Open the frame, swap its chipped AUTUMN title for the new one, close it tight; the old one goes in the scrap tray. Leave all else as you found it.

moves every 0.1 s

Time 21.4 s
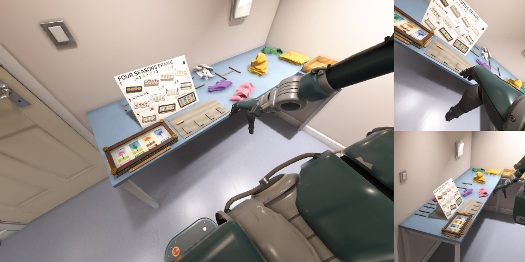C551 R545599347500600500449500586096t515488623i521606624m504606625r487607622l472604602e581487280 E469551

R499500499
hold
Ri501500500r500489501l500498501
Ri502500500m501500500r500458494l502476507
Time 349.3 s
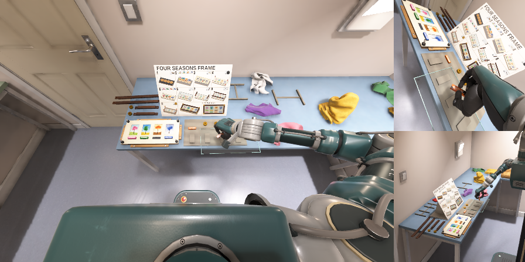C561 R530651328500600500442500581001t518534606i518557608m507545564r490542557l478541552e613572274 E500562

B529476500
B535472500
B540468501
B545464501
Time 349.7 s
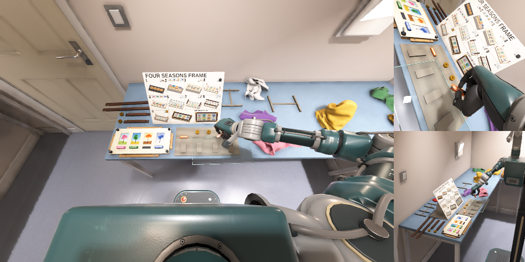C562 R530651328500600500442500581001t518534606i518557608m507545564r490542557l478541552e611572272 E500562

B549461500
B551459500
B553458500
B554457500
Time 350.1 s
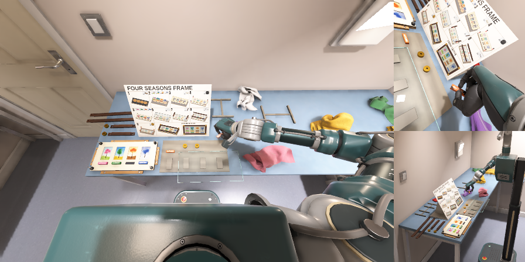C562 R529651327500600500442500581001t518534606i518557608m507545564r490542557l478541552e610572271 E500562

B553457500
B551459500
B549461500
B545464500
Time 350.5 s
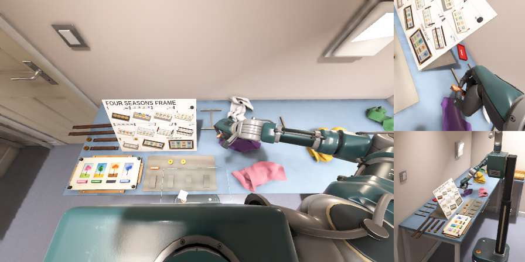C562 R529651327500600500442500581001t518534606i518557608m507545564r490542557l478541552e610572271 E500562

B540467501
B535472501
B530477500
B523482500
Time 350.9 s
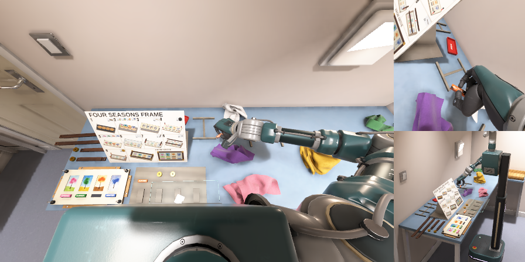C562 R529651327500600500442500581001t518534606i518557608m507545564r490542557l478541552e612572273 E500562

B515487500
B508493500
R499499498501500499500
Rt500504498i501495498
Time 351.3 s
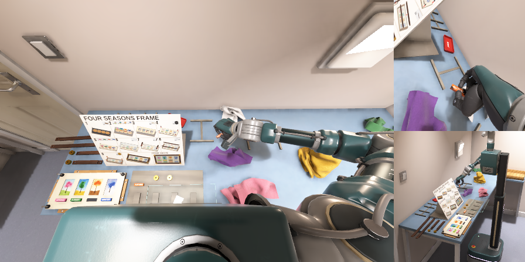C562 R529651327500600500442500581001t518534606i518557608m507545564r490542557l478541552e612572274 E500562

hold
hold
hold
R495500505501495499500
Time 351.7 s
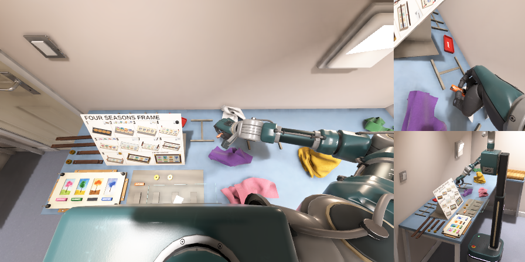C562 R529651327500600500442500581001t518534606i519557608m507545564r490542557l478541552e613572274 E500562

R488499510502490499500
R479500518504482498500
R474501526505476497500
R470501531506472496500
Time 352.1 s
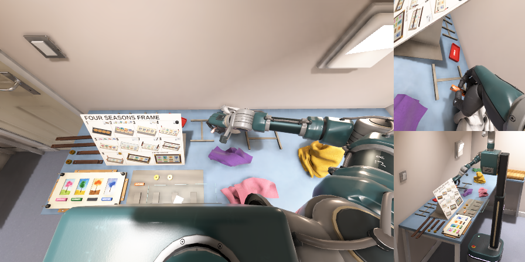C562 R520651338503600507420498560001t518534606i519557608m507545564r490542557l478541552e607571284 E500562

R469500532507470496500
R471500529506472497500e466472545
R475500525506475497500e464473540
R475501523506478497500e465483532
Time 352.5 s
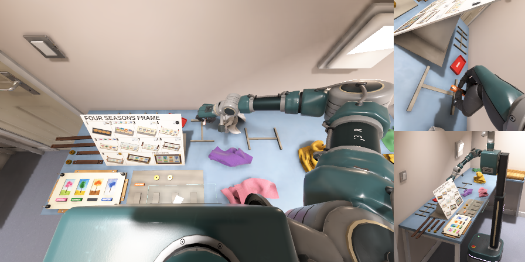C562 R509652350503598517403499523001t518534606i519557608m507545564r490542557l478541552e593561303 E500562

R467504523506479498500e465503525
R458507521506481499500
R452510516505484499500
R451511512505487500500
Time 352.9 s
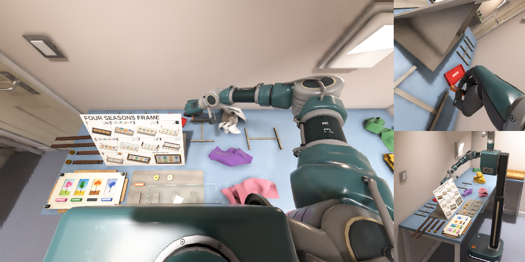C562 R490655360499597525400500497001t518534606i519557609m507545564r490542557l478541552e577566312 E500562

R453512510505489500500e460523511
R459511508504491500500e463520508
R470507506503494500500e473516504
R482504503502496501500e484511501
